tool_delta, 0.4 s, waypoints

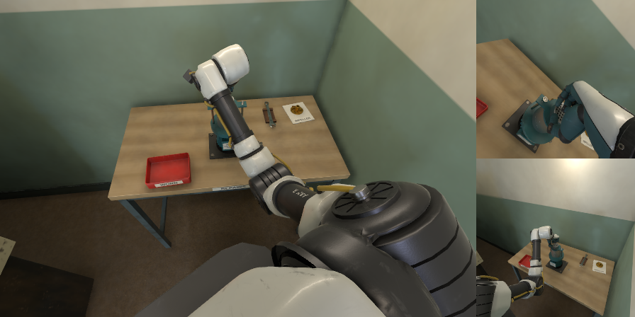R -59 487 586, 0 100 0, -28 0 96, 7, tips 17 31 107, 18 63 108, 7 43 75, -10 40 66, -21 39 59. Base. Head -36 54. Camera 732, 0 81 59, 100 0 0

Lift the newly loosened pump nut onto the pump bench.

R523522510500500537504t500497500i500503500m500500500r500500500l500500500 B500500500
